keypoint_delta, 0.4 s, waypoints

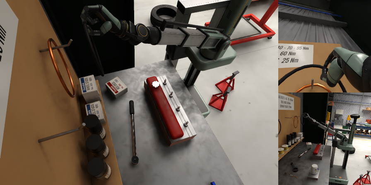R -182 323 468, -79 -1 -62, -28 -89 37, 0, tips 18 36 106, 19 55 108, 7 45 63, -10 43 56. Camera 1011, 1 84 54, 100 -2 0

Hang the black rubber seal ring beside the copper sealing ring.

R446502479496499505498498504t502520486i504482487m500500500r500500500
